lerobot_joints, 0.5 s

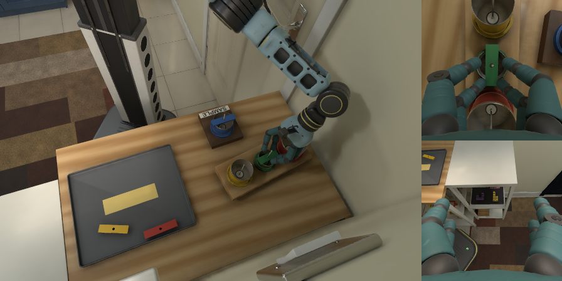R joints -32 29 26 126 -109 63 -131, 391 -289 248, 60 48 -65, 59 -81 -5, 112, tips 19 -66 131, 19 66 131, -19 66 131, -19 -66 131. L joints -16 43 50 47 65 -86 -24, 205 649 85, 31 -32 -90, -72 -70 0, 28, tips 19 22 131, 19 -22 131, -19 -16 133, -19 15 133. Torso joints 872. Base. Camera 546 514 734, -45 -7 -89, -27 96 6
{"right_j1.pos": -32.5, "right_j2.pos": 28.6, "right_j3.pos": 25.8, "right_j4.pos": 126.3, "right_j5.pos": -108.8, "right_j6.pos": 63.4, "right_j7.pos": -131.2, "right_grip.pos": 100, "right_thumb_x.pos": 18.6, "right_thumb_y.pos": -65.9, "right_thumb_z.pos": 131.2, "right_index_x.pos": 18.6, "right_index_y.pos": 65.7, "right_index_z.pos": 131.2, "right_middle_x.pos": -18.6, "right_middle_y.pos": 65.7, "right_middle_z.pos": 131.2, "right_ring_x.pos": -18.6, "right_ring_y.pos": -65.7, "right_ring_z.pos": 131.2, "left_j1.pos": -16.2, "left_j2.pos": 43.4, "left_j3.pos": 50.2, "left_j4.pos": 46.9, "left_j5.pos": 65.1, "left_j6.pos": -85.9, "left_j7.pos": -24.1, "left_grip.pos": 25, "left_thumb_x.pos": 18.8, "left_thumb_y.pos": 21.9, "left_thumb_z.pos": 131.3, "left_index_x.pos": 18.6, "left_index_y.pos": -22.1, "left_index_z.pos": 130.7, "left_middle_x.pos": -18.6, "left_middle_y.pos": -16.0, "left_middle_z.pos": 133.0, "left_ring_x.pos": -18.6, "left_ring_y.pos": 15.1, "left_ring_z.pos": 132.8, "t1.pos": 872.2, "forward.pos": 0.0, "left.pos": 0.0, "turn_left.pos": 0.0}

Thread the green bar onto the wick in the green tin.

{"right_j1.pos": -32.5, "right_j2.pos": 28.6, "right_j3.pos": 25.8, "right_j4.pos": 126.3, "right_j5.pos": -108.8, "right_j6.pos": 63.4, "right_j7.pos": -131.2, "right_grip.pos": 100, "right_thumb_x.pos": 18.6, "right_thumb_y.pos": -65.8, "right_thumb_z.pos": 131.2, "right_index_x.pos": 18.6, "right_index_y.pos": 65.7, "right_index_z.pos": 131.2, "right_middle_x.pos": -18.6, "right_middle_y.pos": 65.7, "right_middle_z.pos": 131.2, "right_ring_x.pos": -18.6, "right_ring_y.pos": -65.7, "right_ring_z.pos": 131.2, "left_j1.pos": -17.5, "left_j2.pos": 43.0, "left_j3.pos": 51.1, "left_j4.pos": 49.4, "left_j5.pos": 65.3, "left_j6.pos": -87.0, "left_j7.pos": -22.8, "left_grip.pos": 33, "left_thumb_x.pos": 18.8, "left_thumb_y.pos": 26.6, "left_thumb_z.pos": 131.3, "left_index_x.pos": 18.6, "left_index_y.pos": -26.8, "left_index_z.pos": 130.8, "left_middle_x.pos": -18.6, "left_middle_y.pos": -21.4, "left_middle_z.pos": 132.7, "left_ring_x.pos": -18.6, "left_ring_y.pos": 20.5, "left_ring_z.pos": 132.2, "t1.pos": 872.2, "forward.pos": -0.2, "left.pos": 0.0, "turn_left.pos": 0.0}
